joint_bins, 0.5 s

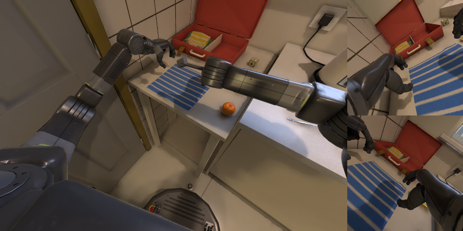R joints 88 11 -91 89 28 -75 91, 602 61 917, 32 13 -94, 95 -4 31, 55, tips 15 12 124, 23 82 125, 7 82 125, -10 40 66, -21 39 60. L joints 55 37 -30 83 52 -58 5, 666 254 917, 28 -17 -95, -91 27 -31, 51, tips 15 -14 124, 24 -80 125, 6 -80 125, -10 -40 66, -21 -39 59. Torso joints 243. Base. Head 19 50. Camera 108 26 1320, 53 20 -82, 32 -95 -3

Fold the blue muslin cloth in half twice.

123 127 124 166 120 100 146 147 128 128 128 128 128 128 128 128 128 128 128 128 128 128 128 93 159 140 182 122 126 150 134 128 128 128 128 128 128 128 128 128 128 128 128 128 128 128 129 128 128 128 128 128
